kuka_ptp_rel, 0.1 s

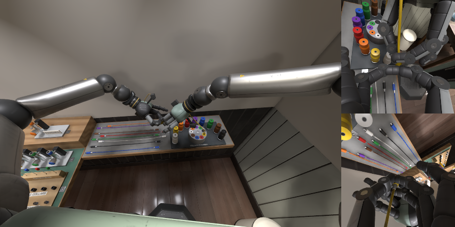R joints 110 28 -120 108 -23 18 22, 505 63 1055, -2 66 -75, -91 29 29, 0, tips 0 -13 146, 23 41 147, 0 0 142, -23 -9 136. L joints 83 51 -88 99 -53 37 153, 514 84 1049, -17 -78 -60, -97 2 25, 0, tips 0 9 127, 23 -91 139, 0 -3 128, -23 -90 139. Torso joints 786. Base. Camera 137 6 1513, 69 6 -72, 8 -100 0

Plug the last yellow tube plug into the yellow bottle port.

R: PTP_REL {A1 -1.55, A2 1.73, A3 -0.03, A4 0.28, A5 1.47, A6 0.04, A7 -0.53}
R: SET_ring({ring_x 0.0, ring_y 2.8, ring_z -0.8})
L: PTP_REL {A1 0.02, A2 -0.10, A3 -0.01, A4 -0.05, A5 -0.01, A6 -0.03, A7 0.05}
L: SET_index({index_x 0.0, index_y 2.9, index_z 1.5})
L: SET_middle({middle_x 0.0, middle_y 0.0, middle_z -1.7})
L: SET_ring({ring_x 0.0, ring_y 3.9, ring_z 1.7})
